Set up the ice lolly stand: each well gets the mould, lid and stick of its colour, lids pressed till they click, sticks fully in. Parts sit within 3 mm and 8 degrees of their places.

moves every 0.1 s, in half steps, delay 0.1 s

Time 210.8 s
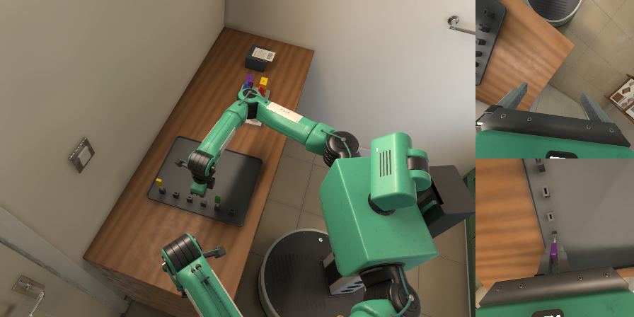C557 R483778393500600500531500595011e527739473 L480743306501600500511500401110e539700236

hold
hold
hold
hold
R504474498
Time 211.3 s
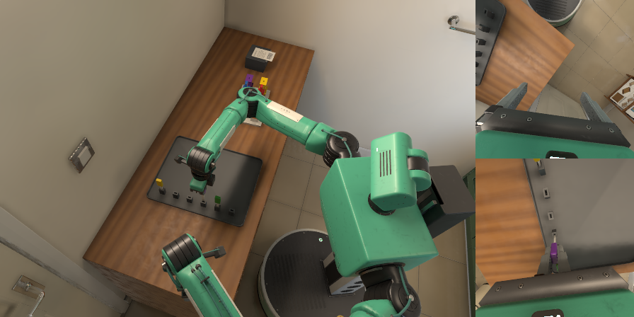C557 R483774393500600500531500595011e526737473 L479743306501600500511500401110e539700236

R504448498e492466493
R502420499e494438496 Le497500504
R503404505e498424496
R508408525500494500500e513424513
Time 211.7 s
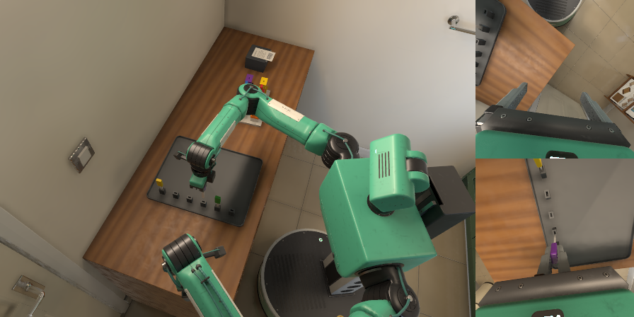C557 R483765393500600500531500595011e526730472 L479744306501600500511500401110e539701236

R516432550500486500500e533440535
R523454576500478500500e549464552
R530474595500472500500e562488565
R532488603500470500500
